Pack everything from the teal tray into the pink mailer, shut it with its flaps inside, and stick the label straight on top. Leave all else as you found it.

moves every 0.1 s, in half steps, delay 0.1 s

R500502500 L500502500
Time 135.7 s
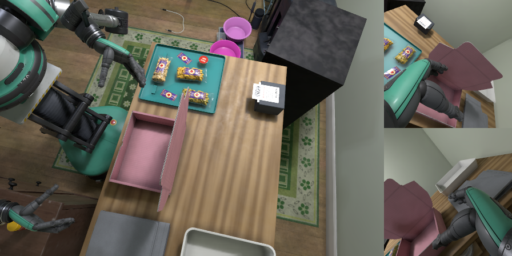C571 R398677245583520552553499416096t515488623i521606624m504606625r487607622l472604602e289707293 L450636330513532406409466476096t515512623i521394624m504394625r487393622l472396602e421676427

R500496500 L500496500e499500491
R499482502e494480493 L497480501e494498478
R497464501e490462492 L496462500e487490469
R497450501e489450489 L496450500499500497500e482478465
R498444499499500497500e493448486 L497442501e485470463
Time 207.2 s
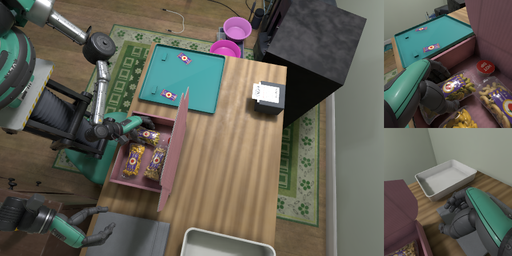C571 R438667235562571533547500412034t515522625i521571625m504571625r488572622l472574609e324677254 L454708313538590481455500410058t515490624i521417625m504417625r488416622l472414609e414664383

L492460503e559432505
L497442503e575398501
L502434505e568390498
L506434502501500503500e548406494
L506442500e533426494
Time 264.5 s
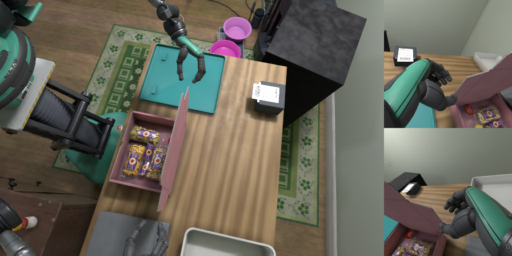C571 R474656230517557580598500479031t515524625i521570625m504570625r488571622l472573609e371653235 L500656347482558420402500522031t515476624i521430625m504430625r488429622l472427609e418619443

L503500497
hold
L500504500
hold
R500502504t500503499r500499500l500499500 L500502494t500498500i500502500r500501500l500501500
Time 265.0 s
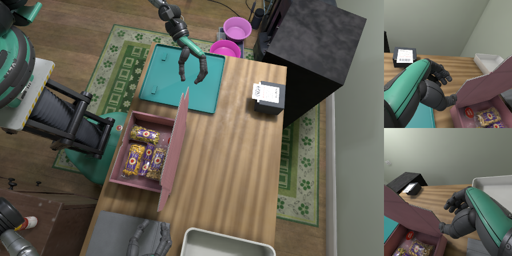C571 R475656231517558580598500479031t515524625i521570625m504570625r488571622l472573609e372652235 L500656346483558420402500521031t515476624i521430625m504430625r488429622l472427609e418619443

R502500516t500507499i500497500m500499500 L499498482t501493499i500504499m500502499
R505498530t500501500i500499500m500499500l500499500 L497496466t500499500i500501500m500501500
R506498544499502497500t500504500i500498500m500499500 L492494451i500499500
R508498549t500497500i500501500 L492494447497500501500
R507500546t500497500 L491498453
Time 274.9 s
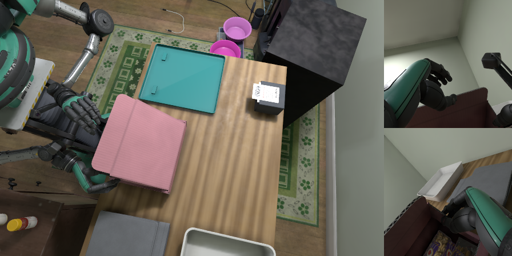C571 R437682264594534508509501400000t515537624i522552626m504551625r488547621l472549609e306679279 L425650296568524431472596505031t515476624i521430625m504430626r487430621l473428609e408668413

hold
hold
hold
hold
hold
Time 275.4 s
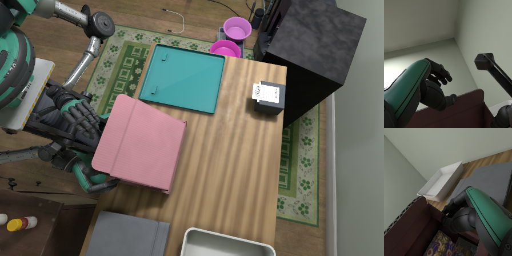C571 R437682264594534508509501400000t515537624i522552626m504551625r488547621l472549609e306679279 L425650295568524430473596507031t515476624i521430625m504430626r487430621l473428609e408668413

L506510502t500498500i500502500m500503500r500502500l500502500
Rt501519492i498487494m501494497r500499499 L511518505501498503500t501496499m500502499r500503500l500503500
Rt503530486i497482491m501491496r501497499 L520526504500498504500t502485497i499507499m500504499
Rt503532484i497481490m501490495 L524528504500498504500t500496500i500504500m500504500r500503500l500504500
Ri497480490 L525530502501498503500i500504500m500504500r500504500l500505500
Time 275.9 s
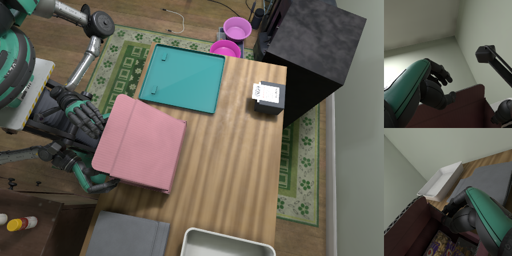C571 R437682264594534508509501400000t516538624i523551626m504551625r488545620l472549609e306679279 L428654295568525431471595507016t516466623i521436625m504434625r487433621l473431609e408668414

Rt502525489i497485493m500493496 L521526502501496503500t499502502i500503501m500504501r500504500l500505500
Rt500508497i499495498m500497499r500501500 L515518500t500499501i500503500m500503500r500504500l500504500
Rt500499500i500501500m500501500l500501500 L509512499t500494498i500504499m500502499l500502500
Rt499499500m500502500r500502500l500502500 Lt502482494i500510497m500505498r500507500l500506500
Rt499499500i500502500m500502500r500503500l500503500 L502504501t500500501i500501500m500501500r500501500l500500499
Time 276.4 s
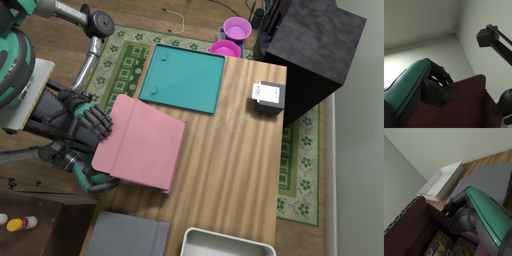C571 R437682264594534508509501400002t516536624i523553626m504552625r489546620l472550609e306679279 L432658295569526432470595506002t516458621i521442625m504441624r487441621l472439609e407669414

R495498502499498497500t500498500i500502500m500503500r500504500l500503500 Lt499506502l500499500
R486494503500496494500t500495500i500508500m500507500r499508501l500507500 Lt499510503i500497501
R474486506501496487500t499493500i499510499m500510500r499513501l500514500 Lt500504501
R463478506503494482500t499496500i498508500r499512501l500512500 Lt500501500
R456474497501490481500t499499500i498503500r500509501
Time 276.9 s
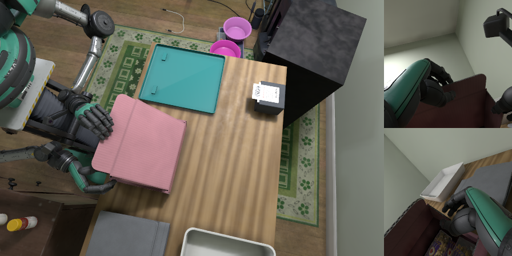C571 R432679265596526511512501401018t515529624i522563625m504562625r488559621l472563609e300675281 L432658295569527432470595506014t515468625i521439626m504440625r487439621l472437609e407669414

R456474482501482483500e439450471
R468482463501474492500l500501500e449442423 Li500501500
R482486454501468498500e466444404 L501502498502498501500
R495490465500478500500e484474459
Re496506531
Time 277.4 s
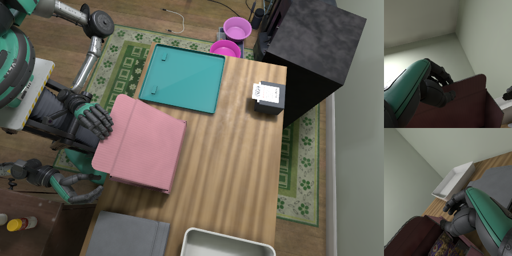C571 R425673258593520531532500405018t515530624i521563625m504563625r488563622l472566609e289664268 L432658295569527433469595507013t515467624i521439626m504440625r487439621l472437609e407669414

R500500500500500500500e502522568 L499502502
Re506522570
R500502500e508520564
Re511516558
Re512512555 Li500501499
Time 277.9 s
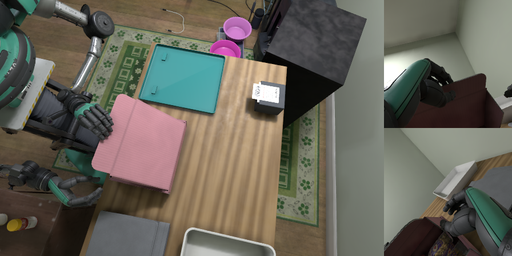C571 R425673258593520531532500405018t515530624i521563625m504563625r488563622l472566609e290669284 L432658295569527433469595507013t515467624i521439626m504440625r487439621l472437609e407669414

Re512510550
Re514510549
Re514510549
Re518508551
R508502490498492506500t500501500i500499500m500499500r500499500l500499500e518512499
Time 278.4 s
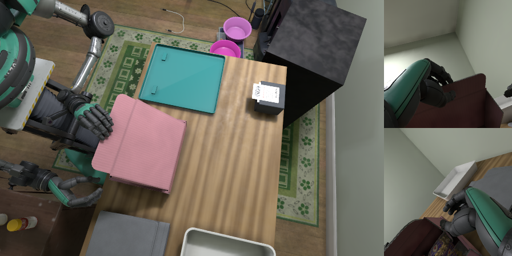C571 R425673258593520531532501405018t515530624i521563625m504563625r488563622l472566609e294671297 L432658295569527433469595507013t515467624i521439625m504440625r487439621l472437609e407669414

R527500470498474514500e517516390 L500502500501498498500
R551496454497460523500t500501500e529506298 L499502497501496498500
R574494450498456527500 L500502496503494499500i499502500
R591494457496456531500 L500502496503492499500
R597496468495456533500 L500502500503490499500
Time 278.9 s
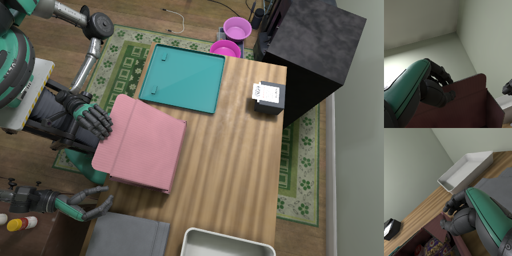C571 R441672249571538559561508421016t515531624i521562625m504563625r488562622l472565609e306670254 L432658295573527437470595507013t515467624i520439626m504440625r487439621l472437609e406670412

R598496477495458533500e626434346 L499502502503490499500
R594502487495460533500e632442394 L500502500504488500500
R592510497496462531500e640464438 L499502497504486500500i501501499
R594518513495464528500e649494485 L497502497504484500500
R597526531495462528500e660508516 L497502497505482498500i501500500
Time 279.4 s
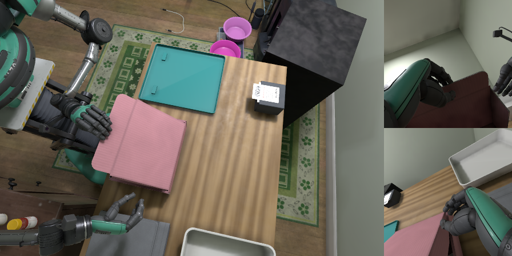C571 R464674248535554576580525446016t515531624i521562625m504563625r488562622l472565609e339659230 L432658295580529447470595507013t515467624i521439625m504440625r487439621l472437609e404673407

R601530548497462529500 L497500497507478499500e491512464
R602532557497462529500 L499502497507476499500
R594532567496464526500 L498500495507478499500
R580534578495468522500 L500500496508478497500t500498500i500503500m500502500r500502500l500503500
R560534591495474517500 L497498497508480497500t500495500i500505500m500504500r500504500l500506500
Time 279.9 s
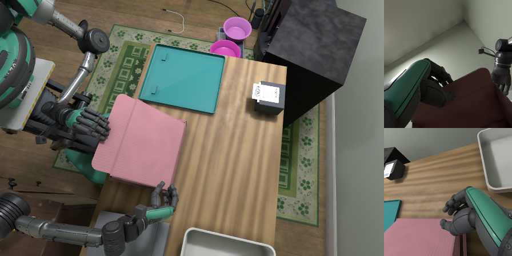C571 R485682264497559580585543471016t515531624i521562625m504563625r488562622l472565609e379654242 L432658295589531466470595507011t515467624i522441625m504441625r487440621l472438609e401676398

R544532598497480514500 L497500497505482498500m500504500r500505500
R529528592495486511500 L499500497504484500500t500496500i499500500m500505500r500505500l500506500
R519524581497490507500 L499500497503486499500t500496500m500505500r501505500l501505500
R513520559498494506500 L501500498503490499500t500496500m499500500r501500500
R507514540498496504500 Lt500496500
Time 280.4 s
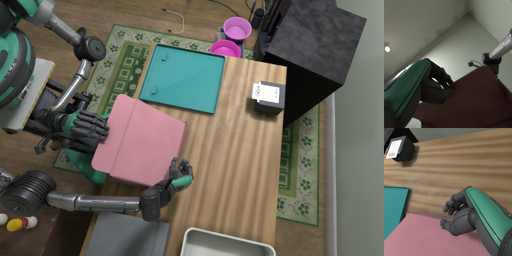C571 R490687282484560578584550480016t515531624i521562625m504563625r488562622l472565609e392650254 L432657295592531477470595507003t515461625i521442626m504445626r488444622l473446609e398678391

R503506519 L500502500502498501500t501489496i500507498m500504498r500503499l500502500
Lt503478490i500514495m501509497r500504498
R500502500 Lt504470483i499517492m501511495r500505498l500503499
Li499515493r501505498
Lm500510495l501503499
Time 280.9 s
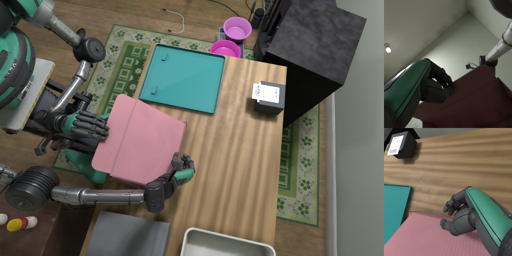C571 R491688284483560578584550480016t515531624i521562625m504563625r488562622l472565609e393650256 L432657295592531478469595508000t515458623i521446624m504446625r488444622l472447610e398678391

Lt504471485
Lm501510495
L497500501l501503499
hold
hold
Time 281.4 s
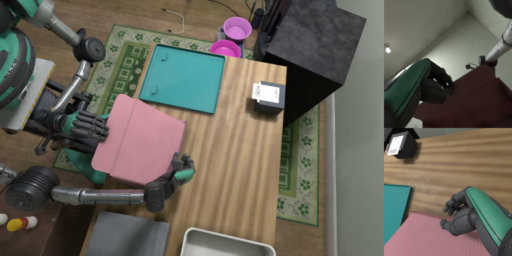C571 R491688285483560578584550480016t515531624i521562625m504563625r488562622l472565609e393650256 L432657295592532478469595508000t515458623i522446624m504446625r488445622l473447610e398678391

hold
hold
hold
R500510500 Li498514494l502504499
R497520501
R497534501502500501500 L497502501497498497500
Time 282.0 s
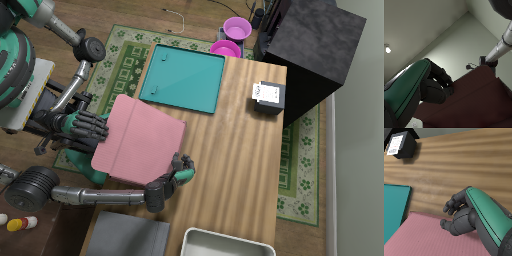C571 R491689284483560578584550480016t515531624i521562625m504563625r488562622l472565609e393650256 L432657295592531478470595508000t515458623i520446624m504446625r488445622l473448610e398678391

R495540502501500503500 L497504501497498492500
R493538501501500503500 L495508502493500484500
R490528503501500503500 L493512501493500475500
R490518503 L493516501491500468500
R490510503501500503500 L493518501488500465500e515492491
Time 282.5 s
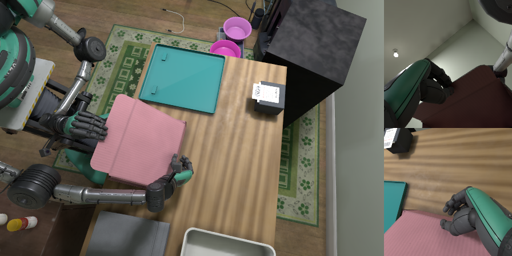C571 R489697285481559579583552481016t515531624i521562625m504563625r488562622l472565609e392653257 L431658295597512477488599503000t515458623i519446625m504446625r488444622l472447610e399677391

R491508501500500504500 L493522501488500465500e514492486
L495522502488498465500
R497504501500500504500 L497524501489498468500t504472486r500506497l503505497
R500502500 L502524501491498470500
R502502501501500503500 L504524500493500475500
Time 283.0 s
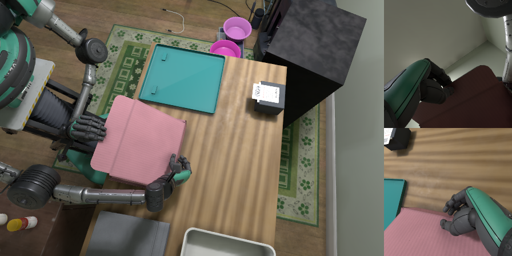C571 R488698285480558579581555481016t515531624i521562625m504563625r488563622l472565609e392653257 L430662295596485477515599497000t515458623i519445625m504445626r487443622l472445610e401675388

R500502500501500503500 L507524499494500482500
L513526499494498489500
L519528497495498491500e487504484
Rl500498500 L523530496t504474487m501512494l503506498e484506487
R499508502r499494498 L526528495e485506489
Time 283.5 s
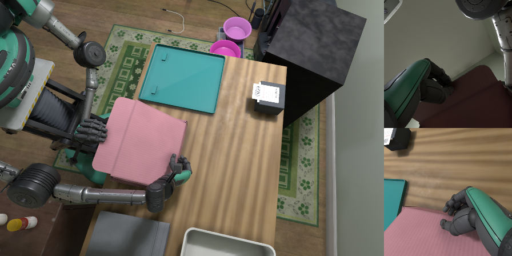C571 R488697285480558579582555481016t515531624i521562625m504563625r488567623l473567609e393652258 L430666295594472478527596494000t515457623i519445625m504445626r487443622l473446610e399676384

Rl500496500 L525524497
Rr499493498l500496499 L520520498
Rr500493498l500496499
Rr500492498l500496499 Lr501504499l501501499
hold
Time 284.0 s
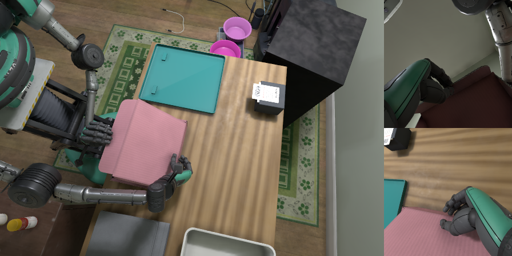C571 R488697285479557579582555481016t515531624i521562625m504563625r487565622l472565609e393652258 L433669294594472478527596493000t515458623i519446624m505445625r488445621l473449608e398676383

Rr501492498
Rr501491498l500496500
Rt499501500
L510506497t503477490i501512496m499511495
Rr500491497 L514508497t502480491i501510496m499510495l501500500
L519512497500500504500t502482493i500509497m500509496r501503499l500499500
Rr501490497 L526518495t502483493i500507497m501508496l499498501
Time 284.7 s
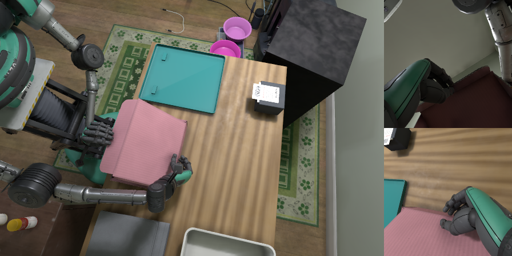C571 R488697285479558579582555481015t515532625i521562625m504563625r487564622l472564609e393652258 L434670294594473478526596493000t515459624i521446625m504446625r488446621l474448608e398676382

L530522495t502484494i500506498m501507497r500502499
Rr501490496 L531522493500500504500t502484494r500501500
L531522493t501484494i499505498
Rl500497499 L531520493
Rt497499500r501489496 L528520494502500505500i500504498
